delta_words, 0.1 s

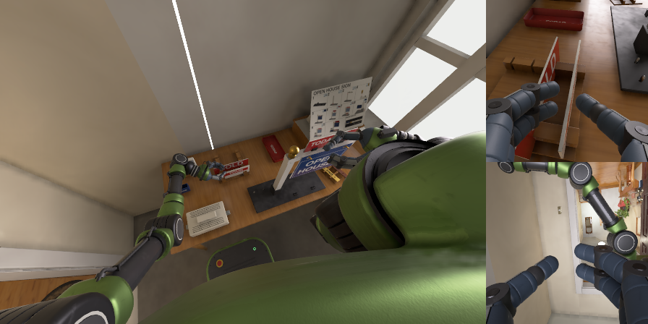R 232 344 242, -97 16 -16, 16 -1 -99, 16, tips 0 -17 145, 12 16 146, -12 16 146. L -116 797 441, 75 52 41, 44 7 -89, 17, tips 0 18 145, 12 -16 147, -12 -16 146. Base. Camera 1619, 0 85 53, 100 0 0

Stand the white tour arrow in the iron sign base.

R right 0 tipaway 0 close 1t500500500i500499500m500500500 L left 1 down 16 open 1t500500500i500500500m500500500 B500500500
